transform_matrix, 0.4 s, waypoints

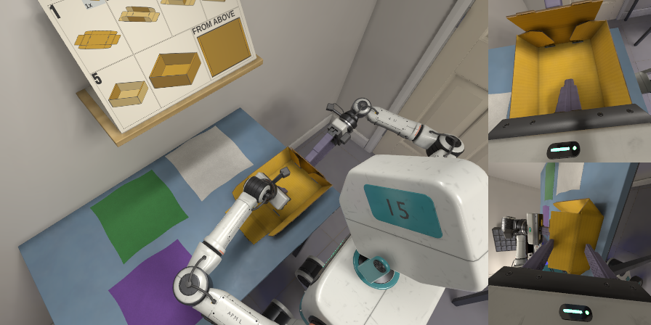R 390 -272 84, 8 88 -47, -5 -47 -88, 80. L 399 -137 19, -5 -58 -81, -100 9 -1, 0. Base. Camera 183 332 969, 36 -41 -84, -73 -69 2
right matrix: 0.995 -0.052 0.080 0.390 -0.095 -0.467 0.879 -0.272 -0.009 -0.883 -0.470 0.084; gripper: 0.080
left matrix: -0.074 -0.996 -0.045 0.399 -0.809 0.087 -0.582 -0.137 0.583 -0.007 -0.812 0.019; gripper: 0.000
base: 0.000 0.000 0.000

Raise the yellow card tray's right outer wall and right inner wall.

right matrix: 0.995 -0.064 0.073 0.392 -0.097 -0.606 0.789 -0.265 -0.006 -0.793 -0.610 0.079; gripper: 0.077
left matrix: -0.073 -0.996 -0.044 0.400 -0.815 0.085 -0.573 -0.137 0.575 -0.006 -0.818 0.013
